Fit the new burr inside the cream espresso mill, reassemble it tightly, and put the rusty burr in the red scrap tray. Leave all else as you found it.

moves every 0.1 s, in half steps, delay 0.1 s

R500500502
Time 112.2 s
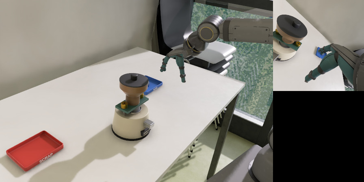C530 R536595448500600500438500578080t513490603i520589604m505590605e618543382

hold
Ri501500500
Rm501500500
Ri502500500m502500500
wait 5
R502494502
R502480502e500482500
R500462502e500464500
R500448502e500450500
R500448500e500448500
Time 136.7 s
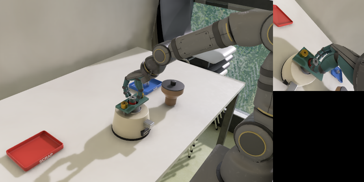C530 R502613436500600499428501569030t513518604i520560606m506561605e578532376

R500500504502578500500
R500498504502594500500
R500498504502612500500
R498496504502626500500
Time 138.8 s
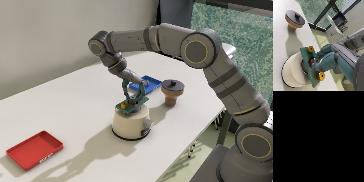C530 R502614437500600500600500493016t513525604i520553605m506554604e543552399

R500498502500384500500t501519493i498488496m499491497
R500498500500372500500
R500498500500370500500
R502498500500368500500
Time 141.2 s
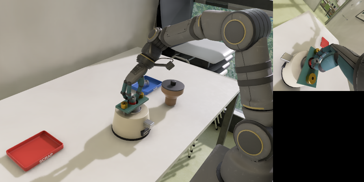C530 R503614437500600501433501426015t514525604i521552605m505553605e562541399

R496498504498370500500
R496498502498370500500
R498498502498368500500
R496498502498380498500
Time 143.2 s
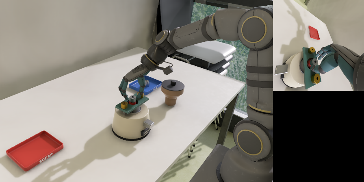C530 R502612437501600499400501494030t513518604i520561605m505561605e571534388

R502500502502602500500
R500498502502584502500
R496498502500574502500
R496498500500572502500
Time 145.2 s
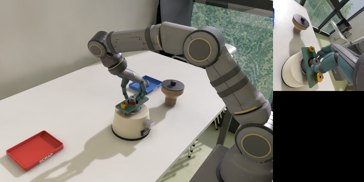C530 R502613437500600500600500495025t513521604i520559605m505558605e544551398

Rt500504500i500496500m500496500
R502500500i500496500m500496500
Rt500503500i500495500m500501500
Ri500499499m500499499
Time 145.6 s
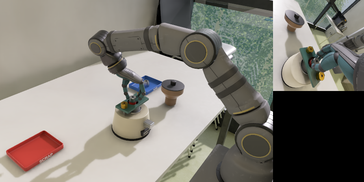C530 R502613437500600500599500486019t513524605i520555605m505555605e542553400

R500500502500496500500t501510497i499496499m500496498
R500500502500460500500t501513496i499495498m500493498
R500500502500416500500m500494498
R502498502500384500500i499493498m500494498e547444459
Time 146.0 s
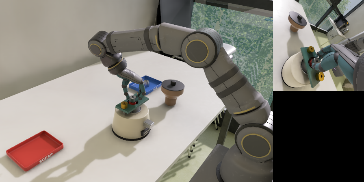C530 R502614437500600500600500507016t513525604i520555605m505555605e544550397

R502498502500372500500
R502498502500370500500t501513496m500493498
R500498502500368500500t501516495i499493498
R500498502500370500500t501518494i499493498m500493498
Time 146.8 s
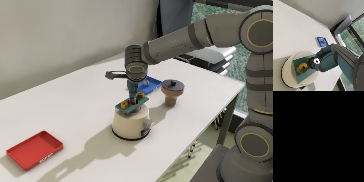C530 R502614436501600500489500599015t513525604i520553605m505554605e571533380

R500500502498402502500
R500500502500414502500
R500500504500422502500
R500498504500426502500
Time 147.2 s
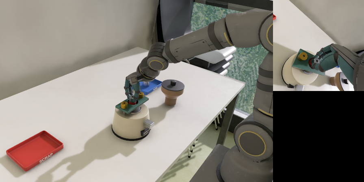C530 R502614436500600499437501578015t514526604i520554605m505554605e577532376

R500498504500430500500
R500500504500430500500
R500500504500422500500
R498498504500410502500
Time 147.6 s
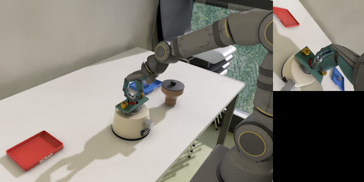C530 R503614436501600500410501544015t514526604i520554605m505554605e577532378

R498498504498398502500
R496498504498384502500
R496498504498374502500
R496498502498368502500
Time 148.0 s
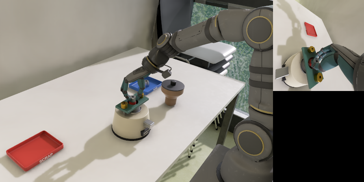C530 R502613437501600500401501488015t515525604i520554605m505554605e573533385

R498498502500368500500t498518494
R498498502500368500500
R498498502500368500500
R498498502498368498500
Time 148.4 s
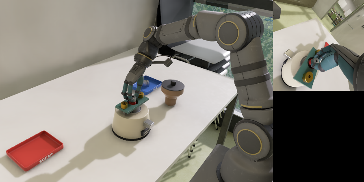C530 R502613437500600501440501420015t515526604i520554605m505554605e563540400

R498498500498368498500t496517493
R498498500498368498500
R498498500498378498500
R498498500500406498500
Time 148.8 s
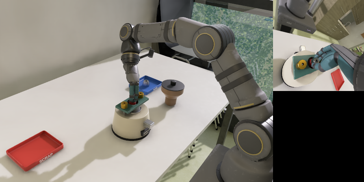C530 R502613437500600500525500403015t514526604i520554605m505554605e550554410

R498498500500440498500t498510497i499495498m500495498
R500496500500476500500t500502500i500499500m500499500
R500494500500516498500t500499500i500501500m500501500
R500492500500564498500t500498500i500501500m500502500
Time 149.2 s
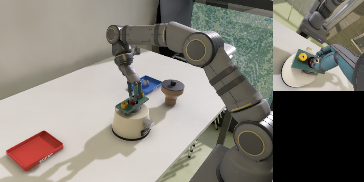C530 R502613437500600500545500411017t514525604i521556605m505555605e547556410

R500494500500602498500t500498500i500502500m500502500
R502494500500624500500t500498500i500502500m500503500
R502494500500630500500t500495500i500504500m500504500
R502494500500632500500t500495500i499503500
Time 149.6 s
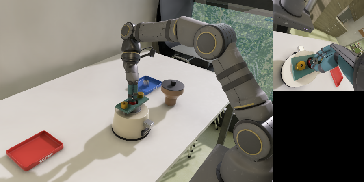C530 R502612437500600500479500402023t514522604i521558605m505558605e556548407

R500496500500630500500t499496500
R500498502500630500500
R502500502500630500500i500501500
R502500502500630500500
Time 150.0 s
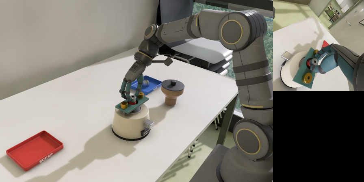C530 R502612437501600500415501448029t513518604i520560605m505560605e567537395

R502500500500628500500
R500500500500624500500
R502500502502618500500
R500500502502602500500
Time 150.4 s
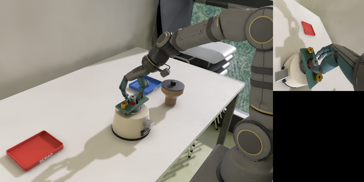C530 R502612437501600499401501514030t513518604i520561605m505560605e574533384

R498498502502586502500
R498498502500576502500
R498498502500572502500
R498498502500574500500
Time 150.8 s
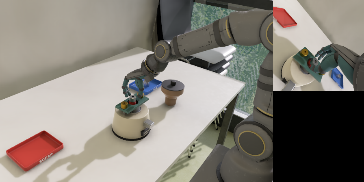C530 R502612437500600499425501566030t513518604i520561605m505560605e578532376

R498498502502574500500
R500500504502580500500
R500498504502596500500
R500498504502614500500
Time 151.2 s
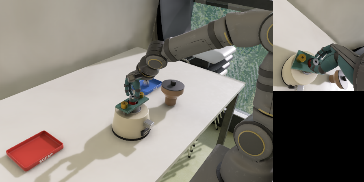C530 R502612436500600499465501594030t513518604i520561605m505560605e575532377

R500498504502626500500
R500498504502630500500
R500500502502632500500
R500500502502632500500
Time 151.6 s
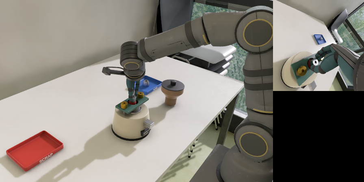C530 R502612437499600500541501591030t513518604i520561605m505560605e562536386

R502502500500630498500
R502504500500630498500
R502504500500630498500
R502504500500624500500t500502500i500497500m501498500
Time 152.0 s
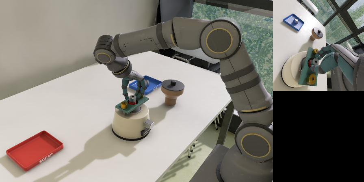C530 R502612437500600500594500533030t513518604i520561605m505560605e548546395

R502504500500596500500t500504500i500495500m501495500
R502504502500562500500t500504500i500495500
R500502502500530500500t500504500i500495500m500495500
Rt500503500i500495500m500495500
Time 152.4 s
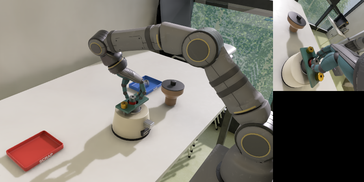C530 R502613437500600500599500487021t513522604i520556605m506556605e543552400

Rt500503500i500495500m499500500
R500500500t500503501i500494500
Rt500504500i500500499
R500500500500492500500t500503499i499497499m500495499
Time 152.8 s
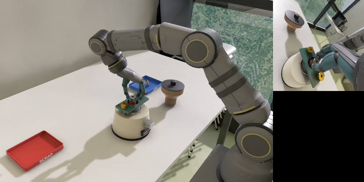C530 R502613437500600501599500486018t513524605i521553606m505556605e543552400

R500500500500456500500t501510497i498493498m500492498
R500500500500412500500t501516494i498489497m500489496e530462474
R500498500500382500500t501517494
R500498500500370500500t500518494i498489496m500490496
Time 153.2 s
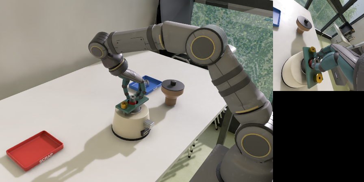C530 R502613437499600500598500518015t514525604i520552606m505554605e545550398

R500498500500368500500
R500498502500368500500
R500498500500370500500
R500498500500370500500
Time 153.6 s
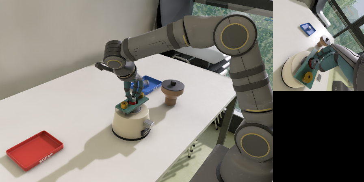C530 R502613437499600500546501589014t514525604i520551605m505553605e561537387

R502498500500370500500
R502498500500372500500
R502500502500386500500
R502500502500402500500
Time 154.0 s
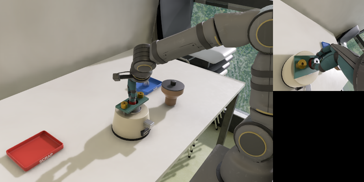C530 R502613436500600499470501595014t514525604i520551605m506553605e574532378

R502500502500414502500
R502498502500422502500
R502498504500428502500
R502500504500430500500t499518494i499490497m499491497
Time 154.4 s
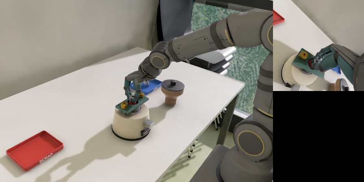C530 R502613436500600500432500573014t514525604i520552605m506553605e577532376

R502500504498428500500
R500500504498416500500
R500498504498406502500
R498498506498392502500
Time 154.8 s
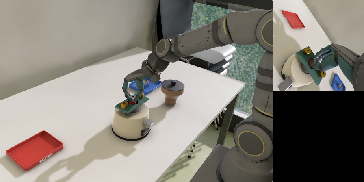C530 R502613436502600501406501534014t514526604i521552606m505554606e577532379

R498498506498380502500
R498498506498372502500t498517493
R498498504496370502500
R498500504496370502500
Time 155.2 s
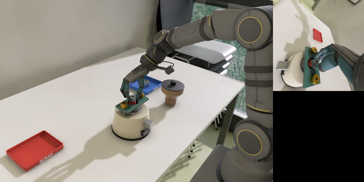C530 R502613436501600501412501453014t514525604i521551606m505554606e568537393

R498500504496368500500
R498500504498368500500
R498498504498368500500
R498498504498370500500
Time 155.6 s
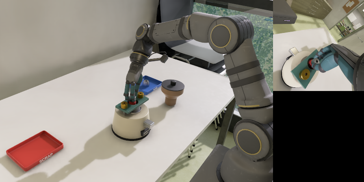C530 R503613437500600501463501407014t513525604i521551606m505554606e560544404

R498500502498370500500
R496500502498388498500
R496498502498416498500
R496496502498450498500
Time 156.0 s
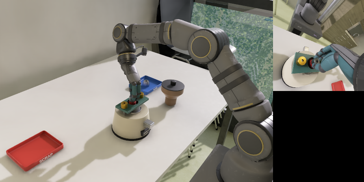C530 R503613437500600500536500407014t512526603i521551606m505554606e550554410

R498494500500476500500
R498492500t499516495m500489495
R498488500
R498486500
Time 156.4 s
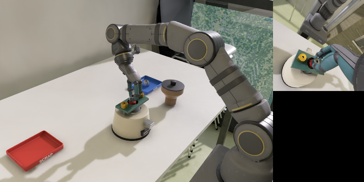C530 R502612437500600501550501414014t512526604i521551606m505554606e547556410

R498484500
R498486500
Rt502515495i498493497m500491496
Rt502513496i499495498m500492497
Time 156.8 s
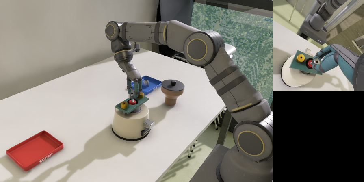C530 R502610437500600501550501413014t510525604i520550605m505554606e547556410

R500498500
Rt503513496
hold
hold
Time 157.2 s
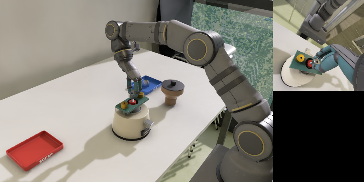C530 R502610437500600500550500413015t511525604i520550605m506554606e547556410

R504492506500518500500
R507488515500538500500
R514486527500572500500
R517490537500596500500
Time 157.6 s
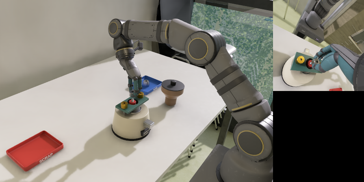C530 R503608438500600500537500407015t512525604i521550605m506554606e548556410

R521494544500614500500
R521496548500620500500
R521498548500622502500t503515496i498493498
R521498548500622502500t503517495i498492497m499491496
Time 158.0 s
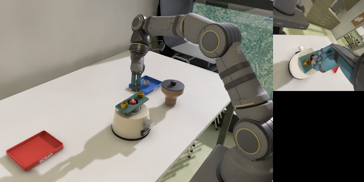C530 R506608447500600500461501408015t512525604i520550605m506554606e560548410

R521500546500620502500t503519494i498491497m499490496
R521504546500620500500
R521520544500620500500
R519540541500618500500t502518494
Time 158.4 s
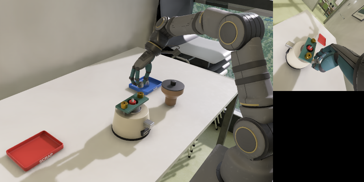C530 R510609455500600500409500459014t512525604i520551605m505554606e568540402

R516574531500604500500
R510602523500586500500
R505620510502564500500
R502622504502546500500
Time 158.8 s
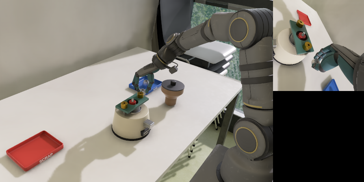C530 R512625460499600499401500515014t512525604i520551605m505554606e569538399

R500608500502530500500
R500588500500518498500
R500560498
R498538498t502514496i498493498m500492497
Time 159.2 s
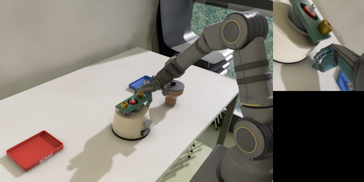C530 R512641460500600500405500530014t512525604i520551605m505554606e567542405

R498520500t501505499i499498499m500497499
Rt500499500i500501500m500501500
Rt500499500
Rt500499500i500502500m500502500
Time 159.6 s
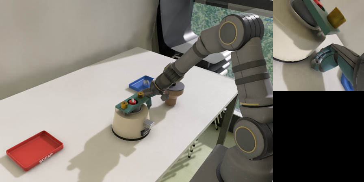C530 R512644459500600500404500530018t513523604i520552606m505555606e567543406

Rt500498500i500502500m500503500
Rt500495500i500508500m500506500
Rt500494500i500508500
Rt500496500
hold
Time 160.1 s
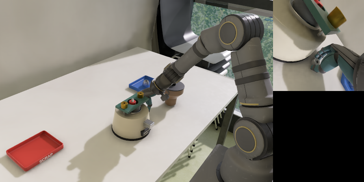C530 R512644459500600500404500529029t513518604i520559606m505560606e567543406

hold
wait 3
R500482500
R500462500500502500500
R500438500500514500500
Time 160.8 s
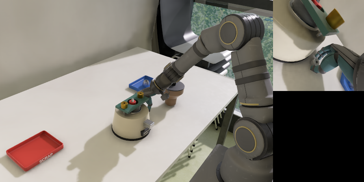C530 R512642460500600500404500530031t513517604i520561605m505561606e567543406

R500420500500526500500
R502400500500544500500
R502388496500558500500
R507398488500564500500
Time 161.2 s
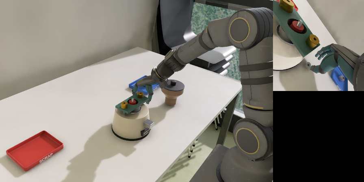C530 R513625459500600500414500551031t513517604i520561605m505561606e570536392

R512418479500564500500
R516436475500562500500
R518448471500564500500
R523466462500566500500
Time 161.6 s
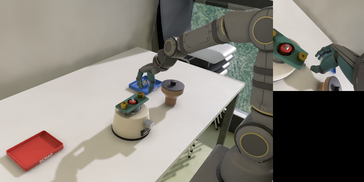C530 R515613455500600500435500576031t513517604i520561605m505561606e575533382

R527478454500568500500
R532486450502570500500
R536490442502584500500
R539494433502602500500
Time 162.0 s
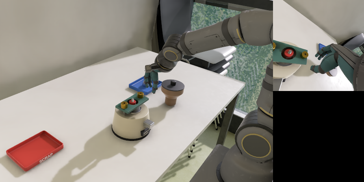C530 R519609447500600500471500596031t513517604i520561605m505561606e582532375

R531498438500616500500
R517498453500624498500
R498500476498626498500
R482502493498626498500
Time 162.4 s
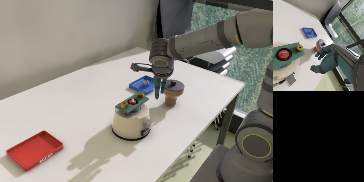C530 R524608436500600501549500587031t513517604i520561605m505561606e577532376

R467504510498624500500e381532568
R456502523500624500500
R448500532500622498500
R445500540500618498500
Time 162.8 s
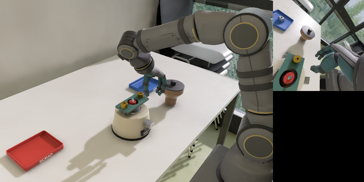C530 R517608439500600500596500529031t513517604i520561605m505561606e556539388

R453502539500596500500
R466502532500566500500
R479500519500540500500
R487498511500522500500
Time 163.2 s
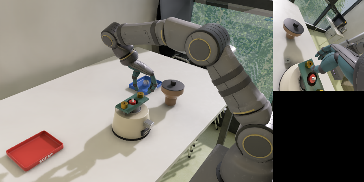C530 R510609444501600500598499481031t513517604i520561605m505561606e544551398

R493498508500512502500
R498498504500506502500
R498500504
hold
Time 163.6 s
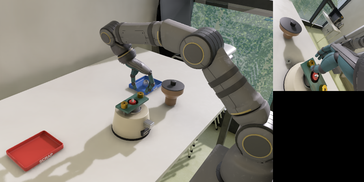C530 R509609445500600500597500475031t513517604i520561605m505561606e543553400

R500500502500500500500
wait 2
R500510500
R500522500t500503500i500497500m501496500
R500532500t500506500i500494500m501494500
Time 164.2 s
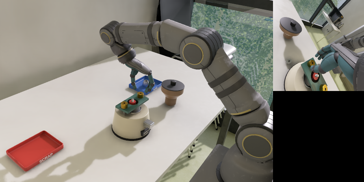C530 R509610445500600500597500475031t513517604i520561605m505561606e542553400

R500532500
R500522500t500505500i500494500m500494499
Rt500504500i500494500m500494500
Rt500501500i500498500m500499500
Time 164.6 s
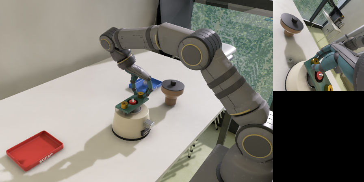C530 R509615445500600500597500475020t513523604i520556606m506555606e542554400

Rt501510497i499495498m500495498
Rt502521493i498490496m499490495
R500500502500494500500t503528488i497486494m499486493
R500500502500456500500
R502498502500412500500t503527488i498485495m499486494
